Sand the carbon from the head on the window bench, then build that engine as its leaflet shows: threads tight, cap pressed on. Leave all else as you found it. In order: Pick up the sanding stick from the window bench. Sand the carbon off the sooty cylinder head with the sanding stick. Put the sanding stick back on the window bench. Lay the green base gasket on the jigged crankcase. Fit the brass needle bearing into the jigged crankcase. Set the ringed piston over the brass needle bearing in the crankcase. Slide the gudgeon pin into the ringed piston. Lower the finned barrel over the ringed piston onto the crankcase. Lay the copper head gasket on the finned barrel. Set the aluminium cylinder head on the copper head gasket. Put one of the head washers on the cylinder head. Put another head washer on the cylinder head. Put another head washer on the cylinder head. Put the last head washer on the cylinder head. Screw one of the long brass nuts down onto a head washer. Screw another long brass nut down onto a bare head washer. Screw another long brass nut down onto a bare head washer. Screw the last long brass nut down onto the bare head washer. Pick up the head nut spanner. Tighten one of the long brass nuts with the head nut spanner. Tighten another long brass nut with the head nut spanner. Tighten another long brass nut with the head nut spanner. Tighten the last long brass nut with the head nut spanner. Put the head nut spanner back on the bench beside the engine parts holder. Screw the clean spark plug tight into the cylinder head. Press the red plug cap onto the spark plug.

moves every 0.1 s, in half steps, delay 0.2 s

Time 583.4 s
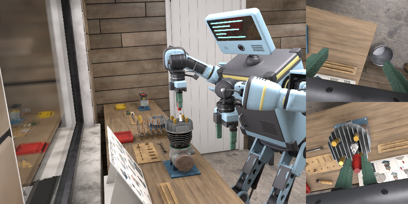C513 R528581580500600500518500402018e528525657 L566603508501600501520500402110e636559478

R503520508
R502518503
R500514500
R500512500
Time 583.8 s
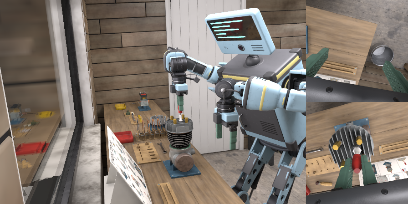C513 R529585582500600499518499402018e527526659 L566603508501600501520500402110e636559478

R500512500
hold
hold
hold
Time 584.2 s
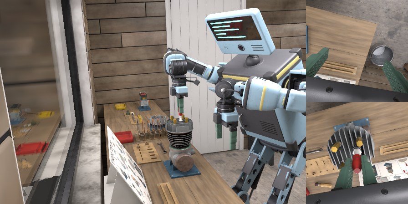C513 R529588582500600500518500402018e527528659 L566603508501600501520500402110e636559478

R500502500
R500508500
R500514500
R500514500
R500514500
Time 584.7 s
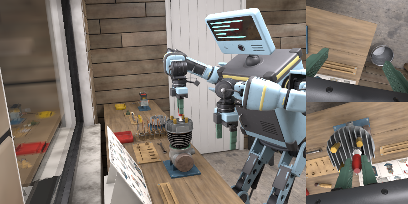C513 R529589582500600499518500402018e527528659 L566603508501600501520500402110e636559478

R501516502
R500520500
R500524500
hold
